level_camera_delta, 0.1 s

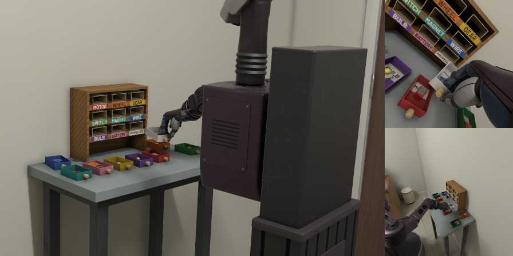R -59 376 1677, -21 96 20, -68 -29 68, 0, tips 13 35 104, 20 46 105, 5 44 105, -8 34 51, -18 33 46. Base. Camera 1297, 1 20 98, 100 -5 0

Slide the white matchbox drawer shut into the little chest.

R470496494506508509501t501513495i499494498m499494497r500500499l500500499 B500500500
